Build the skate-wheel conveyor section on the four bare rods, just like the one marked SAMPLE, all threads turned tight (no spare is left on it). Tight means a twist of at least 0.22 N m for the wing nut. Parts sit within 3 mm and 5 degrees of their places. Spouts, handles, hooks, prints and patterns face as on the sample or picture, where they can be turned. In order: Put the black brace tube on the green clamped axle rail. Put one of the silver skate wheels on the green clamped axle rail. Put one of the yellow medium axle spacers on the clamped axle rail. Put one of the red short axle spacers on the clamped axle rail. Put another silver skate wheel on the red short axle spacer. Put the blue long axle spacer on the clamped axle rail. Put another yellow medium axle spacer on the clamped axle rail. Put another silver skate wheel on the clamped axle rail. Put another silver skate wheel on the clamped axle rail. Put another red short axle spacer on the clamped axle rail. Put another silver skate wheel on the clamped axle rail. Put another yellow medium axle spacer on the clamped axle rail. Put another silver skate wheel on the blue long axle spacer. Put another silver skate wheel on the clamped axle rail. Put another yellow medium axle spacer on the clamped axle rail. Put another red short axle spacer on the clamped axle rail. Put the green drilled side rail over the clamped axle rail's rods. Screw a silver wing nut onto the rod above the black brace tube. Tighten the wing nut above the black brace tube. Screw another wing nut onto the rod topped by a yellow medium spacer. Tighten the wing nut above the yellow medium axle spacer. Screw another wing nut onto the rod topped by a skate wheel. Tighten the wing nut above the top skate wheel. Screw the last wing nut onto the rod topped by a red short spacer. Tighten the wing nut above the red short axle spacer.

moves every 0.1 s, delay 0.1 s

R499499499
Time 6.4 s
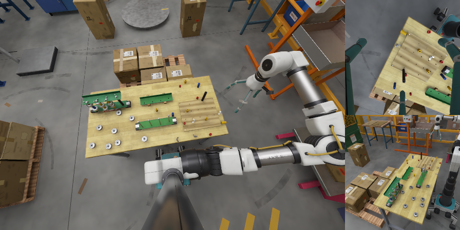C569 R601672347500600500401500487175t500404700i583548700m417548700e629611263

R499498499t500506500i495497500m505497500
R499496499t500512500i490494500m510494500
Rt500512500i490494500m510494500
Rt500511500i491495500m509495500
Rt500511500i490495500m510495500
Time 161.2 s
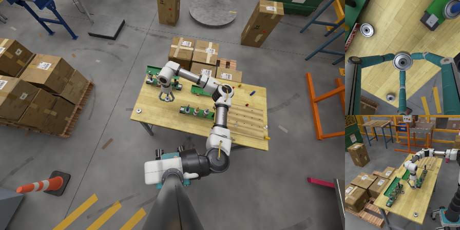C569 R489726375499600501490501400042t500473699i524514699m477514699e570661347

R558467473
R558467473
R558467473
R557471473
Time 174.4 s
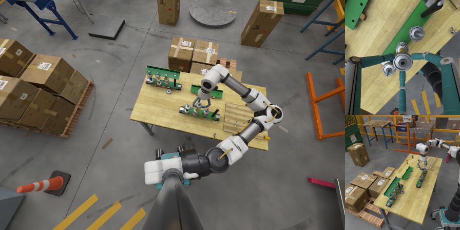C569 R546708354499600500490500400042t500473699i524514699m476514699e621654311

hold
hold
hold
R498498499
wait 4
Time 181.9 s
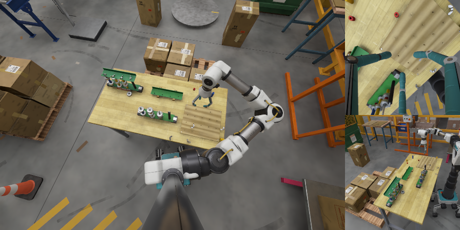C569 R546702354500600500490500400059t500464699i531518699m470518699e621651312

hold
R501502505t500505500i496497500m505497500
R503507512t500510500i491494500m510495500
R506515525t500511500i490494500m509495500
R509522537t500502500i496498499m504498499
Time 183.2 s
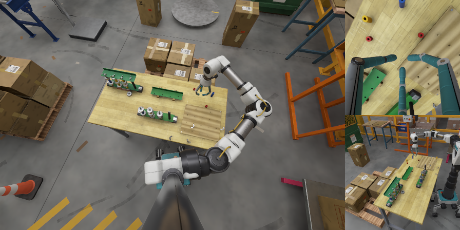C569 R555723388499600499490499400028t500478699i517510699m483510699e613658321

R516536561
R516535560
R515534557
R514531552
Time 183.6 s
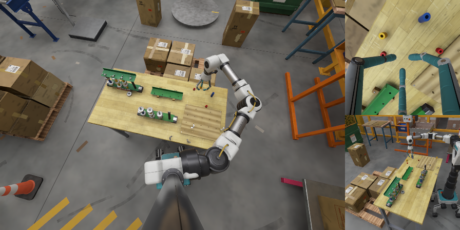C569 R561734407499600499490499400033t500477699i520511700m480511699e603662329

R511524542
R508517530
R504509517
hold
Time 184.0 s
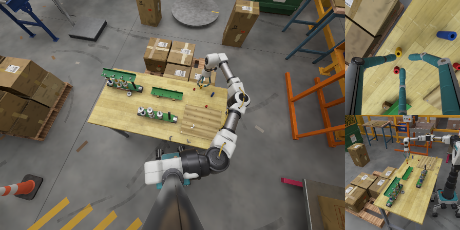C569 R565743421499600499490499400033t500477699i520511700m480512699e592665336

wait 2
R499498499
hold
R499499499
R499504499
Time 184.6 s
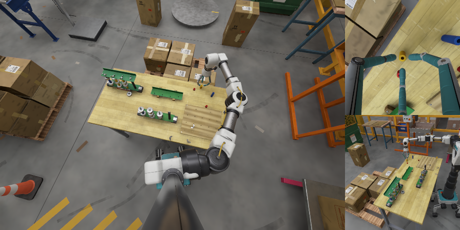C569 R566745424500600500490500400033t500477699i520511700m480512699e590666337

R499511499
R499520498
R499526498501500499500
R499526498
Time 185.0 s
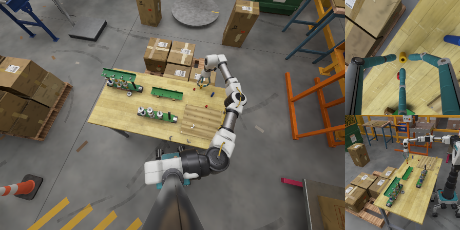C569 R566749424500600500490500400033t500477699i520511700m480512699e589667337

R499522499
R499514499
R499507499500500500500
hold
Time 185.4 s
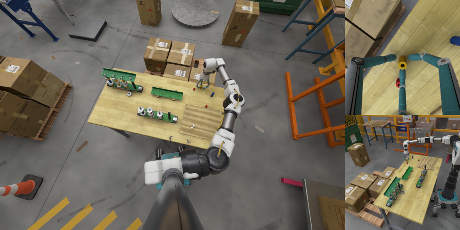C569 R566756424500600500490500400033t500477699i520511700m480512699e588670337

hold
R499498498
hold
Rt500503500i498499500m502499500
Rt500505500i496497500m504498500
Rt500505500i496497500
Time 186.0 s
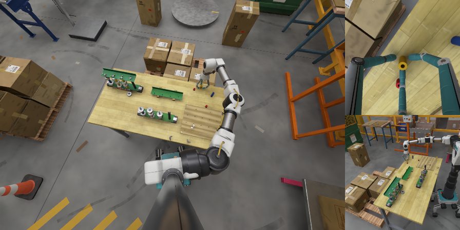C569 R566756424500600500490500400033t500477699i520511700m480512699e588671337

Rt500505500i496498500m504498500
Rt500505500i495498500m504498500
Rt500505500i495498500m504498500
Rt500505500i496497500m504498500
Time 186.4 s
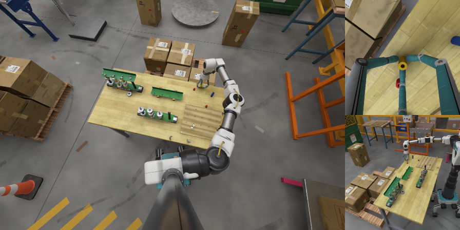C569 R566756424500600500490500400020t500485699i514508700m485509699e588671337

Rt500501500i499499500m501499500
Rt500505498i492495497m507495497
Rt500510496i486492494m514492495
R499498499t500514495i482490492m517490493
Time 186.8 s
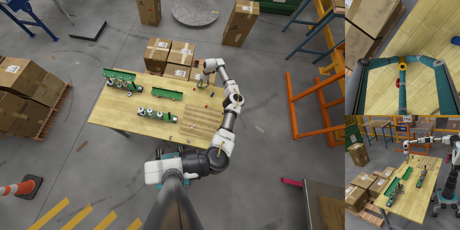C569 R566756424500600500490500400016t500486700i512507700m487508699e588671337

R499493498t500513495
R498487498m517490493
R494479494
R487473488t500511496m518490493
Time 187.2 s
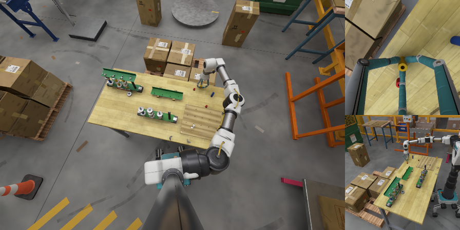C569 R566755424500600500490500400014t500488699i511507699m487508699e588670337

R474471477
R462471466e518489491
R453472458
R449472454
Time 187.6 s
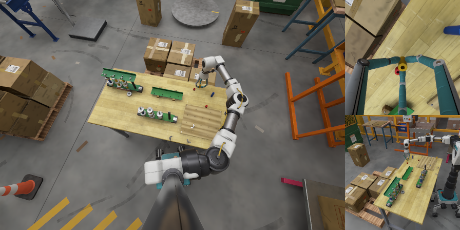C569 R560747419500600501490501400014t500488699i511507699m487508699e593667335

R447474453
R446474453
R446473453
R446472453
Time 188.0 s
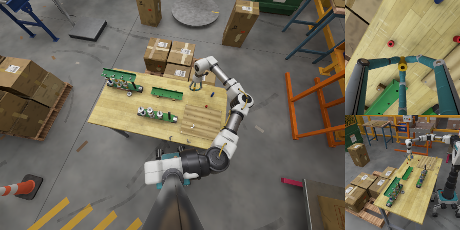C569 R544739406501600501490501400014t500488699i511507699m487508699e597664333

R446473453
R446473453
R446474453
R446473453
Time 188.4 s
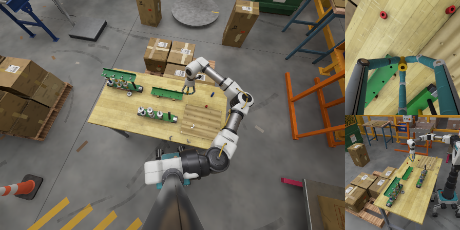C569 R529732393501600501490501400014t500488699i511507699m487508699e595663335

R446473453
R446473453i484492493m518490492e479489513
R446473453e473490515
R446473453e472488515
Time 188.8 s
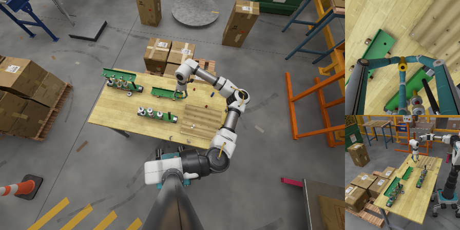C569 R511723377500600501490501400014t500488698i511507699m487508699e589660339

R446473453e466491516
R447473453
R447474453
R447474453e457483514
